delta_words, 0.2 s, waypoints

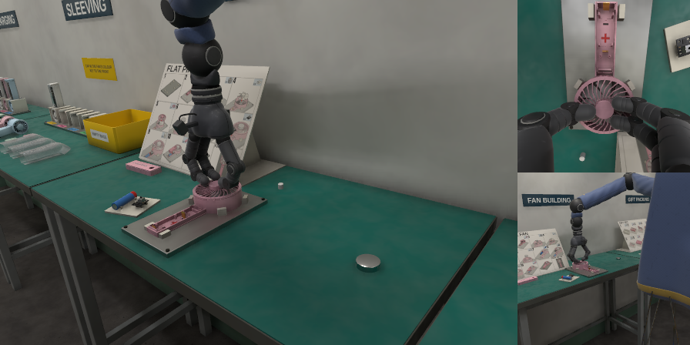R -113 324 776, -1 100 -2, -71 1 71, 21, tips 0 -23 158, 15 21 160, -15 21 159. Base. Camera 376, -3 36 93, 100 7 0

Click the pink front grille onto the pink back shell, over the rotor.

R down 13 near 1 tipaway 0 close 15t500514493i500490496m500489495 B500500500
